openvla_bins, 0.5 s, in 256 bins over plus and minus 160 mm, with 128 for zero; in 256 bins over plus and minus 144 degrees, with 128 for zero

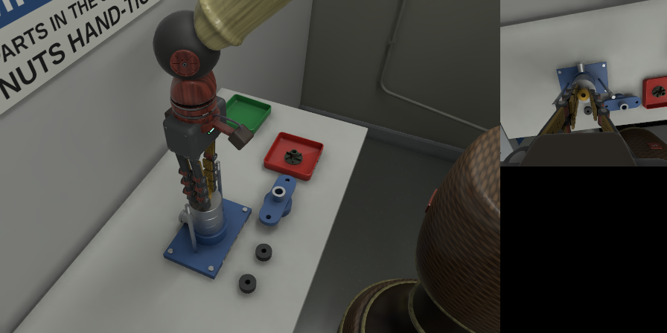R -80 39 682, -1 68 73, 51 -63 59, 23. Camera 670, 0 -68 -73

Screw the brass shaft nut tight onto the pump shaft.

128 129 128 127 167 170 36
